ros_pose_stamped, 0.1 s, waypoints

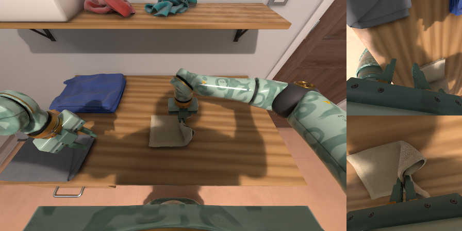R 468 -39 855, 0 -2 -100, 1 -100 2, 7. L 338 299 921, 15 -19 -97, 82 -53 23, 39. Base. Head 0 54. Camera 153 0 1327, 58 0 -81, 0 -100 0
right_pose: {position: {x: 0.4683, y: -0.0393, z: 0.8554}, orientation: {x: 1.000, y: 0.005, z: 0.000, w: 0.011}}
right_gripper: {position: 0.0070}
left_pose: {position: {x: 0.3382, y: 0.2986, z: 0.9207}, orientation: {x: 0.874, y: 0.470, z: 0.019, w: 0.120}}
left_gripper: {position: 0.0385}
base: {forward: 0.0000, left: 0.0000, turn_left: 0.000}
head: {pan: -0.001, tilt: 0.948}

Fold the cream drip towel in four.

right_pose: {position: {x: 0.4677, y: -0.0169, z: 0.8639}, orientation: {x: 1.000, y: 0.005, z: 0.000, w: 0.005}}
right_gripper: {position: 0.0078}
left_pose: {position: {x: 0.3380, y: 0.2985, z: 0.9199}, orientation: {x: 0.872, y: 0.473, z: 0.020, w: 0.123}}
base: {forward: 0.0005, left: -0.0004, turn_left: 0.000}
head: {pan: -0.001, tilt: 0.943}
